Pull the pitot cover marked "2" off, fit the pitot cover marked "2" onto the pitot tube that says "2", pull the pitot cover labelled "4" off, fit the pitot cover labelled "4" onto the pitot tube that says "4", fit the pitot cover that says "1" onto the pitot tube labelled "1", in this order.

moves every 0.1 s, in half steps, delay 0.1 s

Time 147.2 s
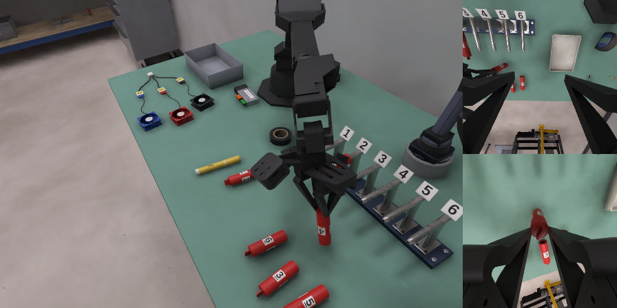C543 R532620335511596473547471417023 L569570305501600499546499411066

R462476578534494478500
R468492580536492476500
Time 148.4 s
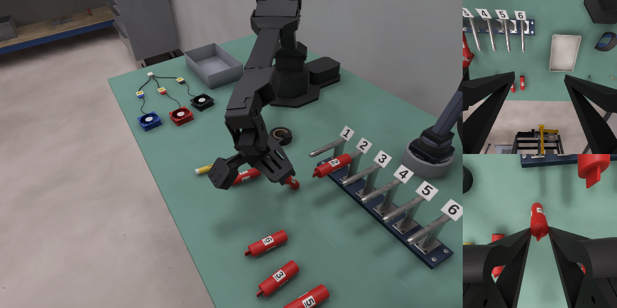C543 R518627364531594516550499413023 L569570305501600499546499411066

R471510473470498543500
R473514473470498541500
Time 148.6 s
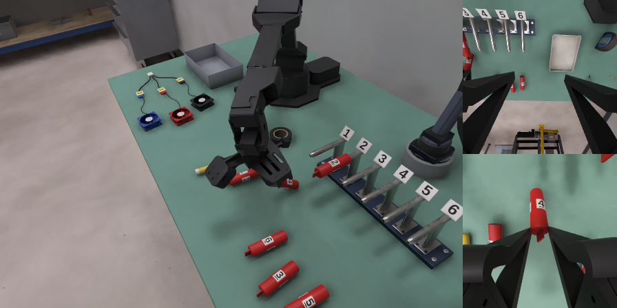C543 R513630362519598510550499413023 L569570305501600499546499411066

R477516474470498541500
R484514478472498539500
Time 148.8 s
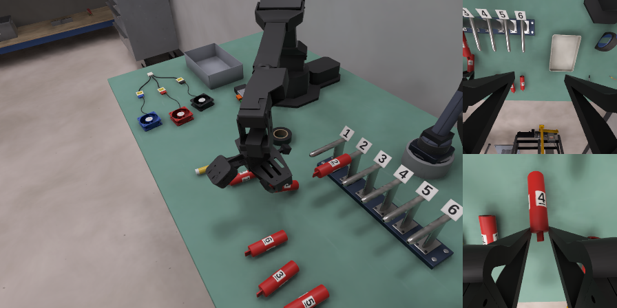C543 R511633360508600504550499414023 L569570305501600499546499411066

R488504481475498533500
R492494485478498524500
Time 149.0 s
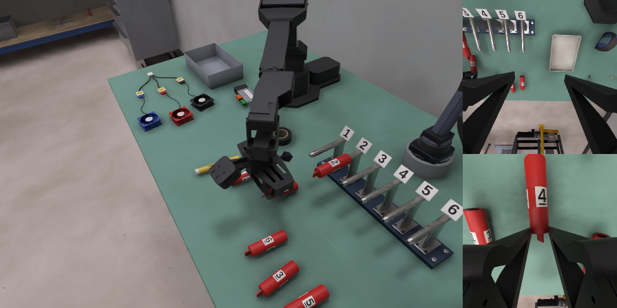C543 R509637359497600498550500414023 L569570305501600499546499411066

hold
hold
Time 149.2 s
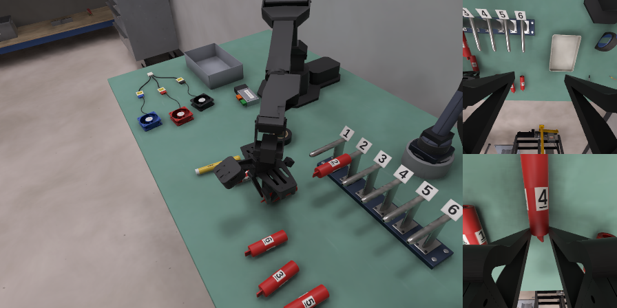C543 R509640358490599494551500414023 L569570305501600499546499411066

R497470490490500505500
hold
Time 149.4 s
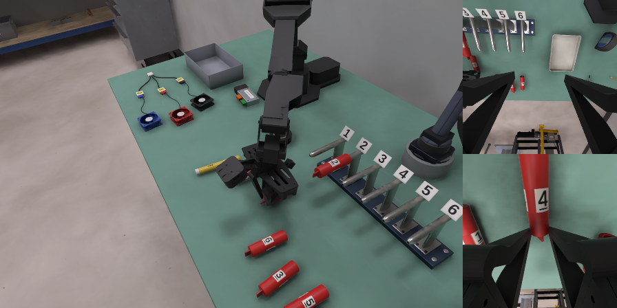C543 R509640358488599492552499414023 L569570305501600499546499411066

R497470490492500503520
R497472492
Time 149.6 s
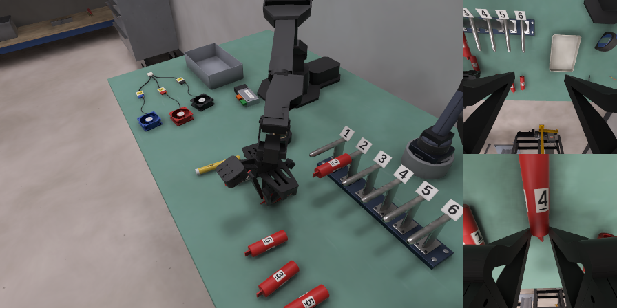C543 R509640358488599492552499414023 L569570305501600499546499411066

R497472492494500501500
hold
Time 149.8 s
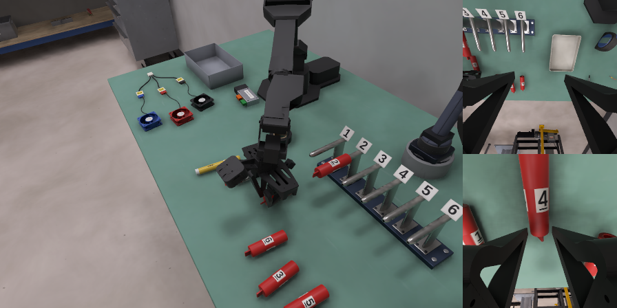C543 R509640358487599492552499414037 L569570305501600499546499411066

hold
hold
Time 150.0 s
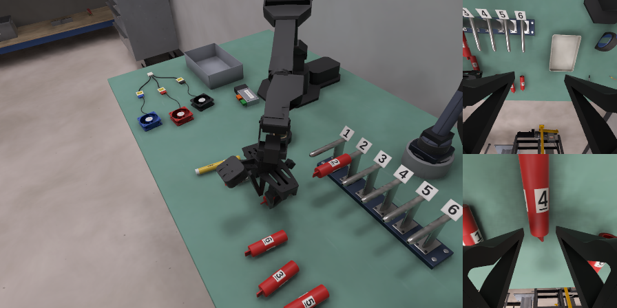C543 R509640358488599492552499414043 L569570305501600499546499411066

R506472497494500499500
R514472503
R521474506494498497500
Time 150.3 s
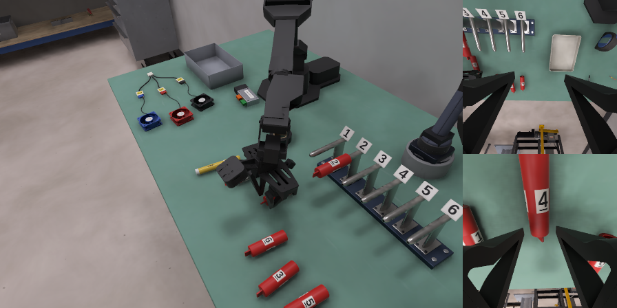C543 R509640358488599492551499414043 L569570305501600499546499411066

R522472502
R518470496
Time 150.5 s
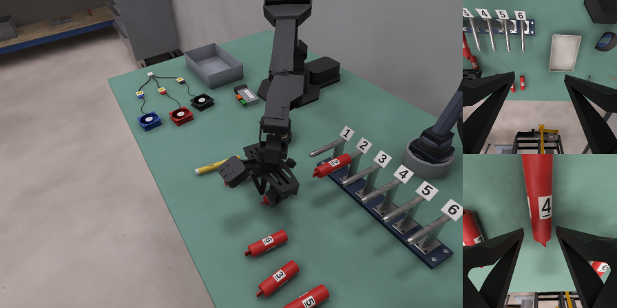C543 R510641360489599493551500414043 L569570305501600499546499411066

hold
hold
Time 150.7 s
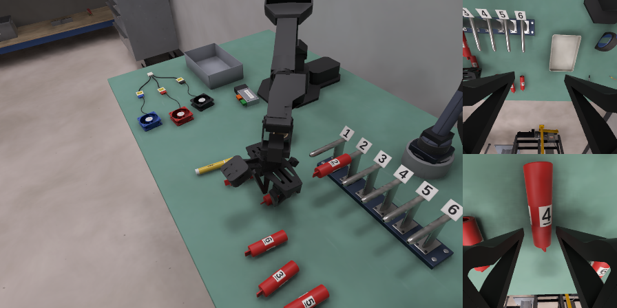C543 R512641360490599493552499415043 L569570305501600499546499411066

R501466492492500501460
R501466490492500501460
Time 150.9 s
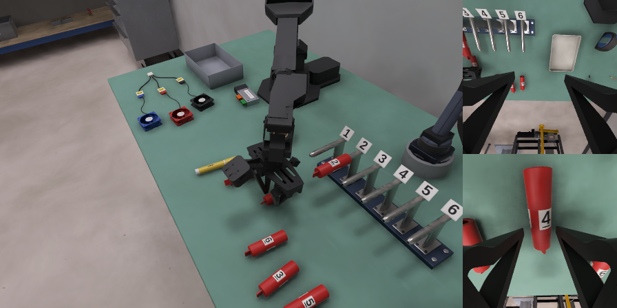C543 R512642361490599493552499415043 L569570305501600499546499411066

R501466490492500501462
hold
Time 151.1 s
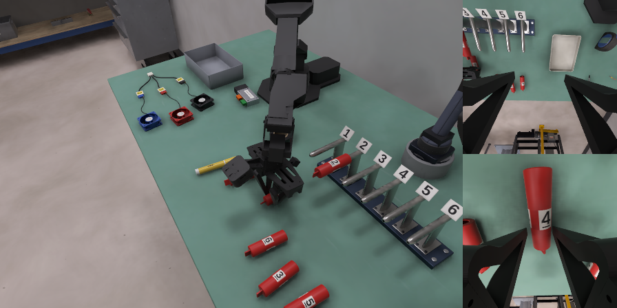C543 R512642361490599493552499415029 L569570305501600499546499411066

hold
hold
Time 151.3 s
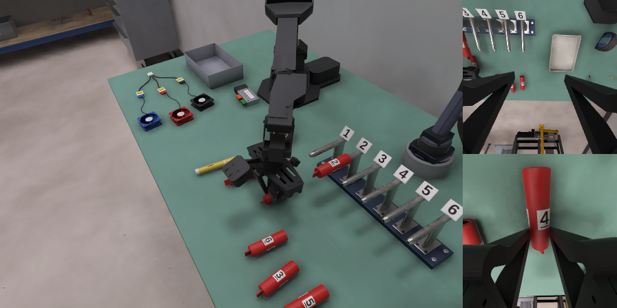C543 R512642361490599493552499415023 L569570305501600499546499411066

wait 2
R499448488490500501500
R500428484
R511402467484498500500
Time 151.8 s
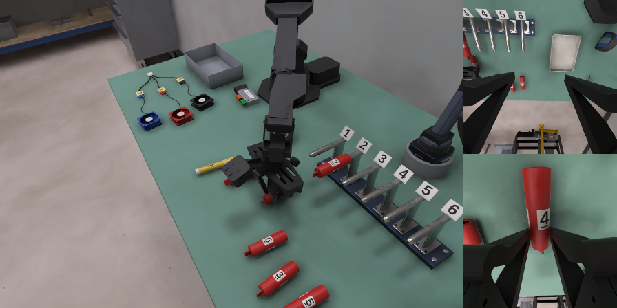C543 R512641361490599493552499415023 L569570305501600499546499411066

R523386445478498496500
R540398420473498493500
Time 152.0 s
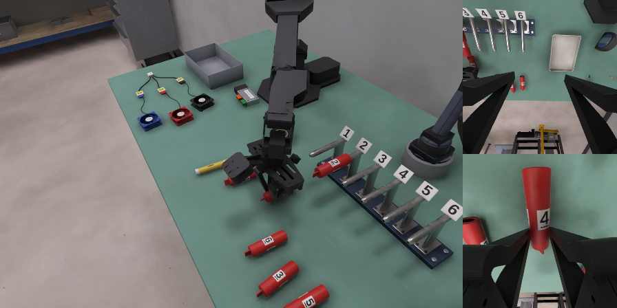C543 R513639361490599493552499414023 L569570305501600499546499411066

R556420402471498489500
R567434389468498485500
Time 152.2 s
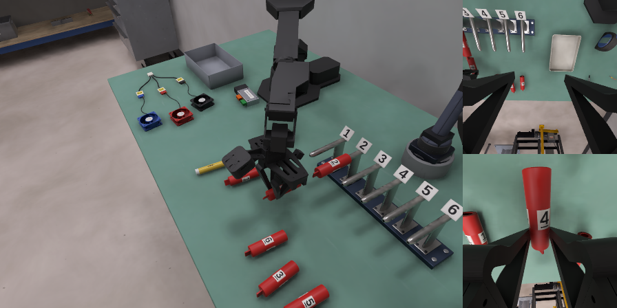C543 R515632355492599488552493415023 L569570305501600499546499411066

R573450384468500485500
R567446383466500485500
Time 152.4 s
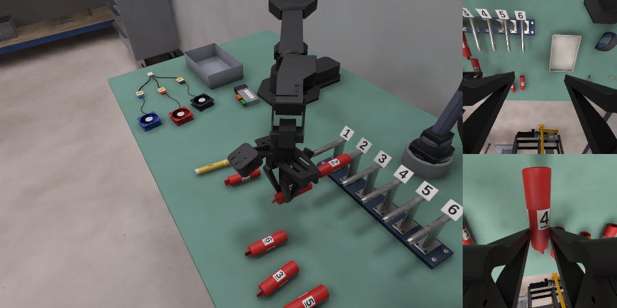C543 R519627347496598480552485416023 L569570305501600499546499411066

R561440389466500485500
R560442414471498489500
